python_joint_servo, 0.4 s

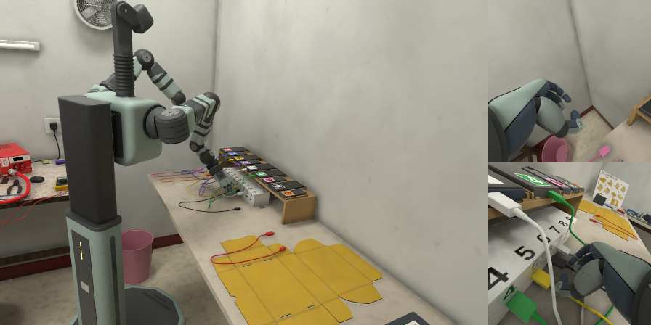R joints 104 -12 23 99 64 -13 137, 433 -236 20, 40 -23 -89, -50 -87 1, 12, tips 15 22 91, 14 56 91, 6 37 62, -8 34 56. L joints 134 -2 27 105 43 11 70, 593 136 202, 41 -29 -87, -58 -82 0, 11, tips 14 -23 90, 15 -56 92, 5 -36 62, -8 -34 55. Torso joints 753. Base. Camera -693 -969 647, 81 49 -33, 54 -84 8
right.servo_j([1.812, -0.210, 0.397, 1.727, 1.125, -0.230, 2.392])
right.gripper.move(0.012)
right.move_thumb(0.015, 0.022, 0.091)
right.move_index(0.014, 0.056, 0.091)
right.move_middle(0.006, 0.037, 0.062)
right.move_ring(-0.008, 0.034, 0.056)
left.servo_j([2.340, -0.032, 0.468, 1.827, 0.750, 0.185, 1.230])
left.gripper.move(0.011)
left.move_thumb(0.014, -0.023, 0.090)
left.move_index(0.015, -0.056, 0.092)
left.move_middle(0.005, -0.036, 0.062)
left.move_ring(-0.008, -0.034, 0.055)
torso.move(0.753)
base.move(0.000, 0.000, 0.000)

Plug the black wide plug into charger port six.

right.servo_j([1.812, -0.205, 0.397, 1.743, 1.124, -0.221, 2.401])
right.gripper.move(0.003)
right.move_thumb(0.015, 0.027, 0.091)
right.move_index(0.016, 0.048, 0.091)
left.move_middle(0.005, -0.037, 0.063)
